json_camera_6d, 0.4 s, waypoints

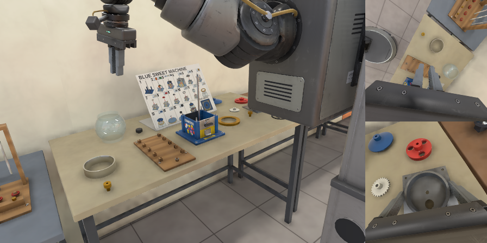R 446 -99 1434, -24 47 85, 90 -22 38, 110. L -190 -148 703, -11 87 47, -78 -37 50, 14. Base. Camera 497, -7 -92 -37
{"right": {"position": [0.446, -0.099, 1.434], "rotation": [-0.368, -0.852, 0.371, 0.898, -0.223, 0.379], "gripper": 0.110}, "left": {"position": [-0.190, -0.148, 0.703], "rotation": [-0.614, 0.315, -0.724, -0.782, -0.373, 0.500], "gripper": 0.014}, "base": [0.000, 0.000, 0.000]}

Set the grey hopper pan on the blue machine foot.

{"right": {"position": [0.446, -0.099, 1.434], "rotation": [-0.371, -0.849, 0.377, 0.895, -0.218, 0.390], "gripper": 0.070}, "left": {"position": [-0.189, -0.148, 0.703], "rotation": [-0.617, 0.314, -0.722, -0.779, -0.370, 0.506], "gripper": 0.014}, "base": [0.000, 0.000, 0.000]}
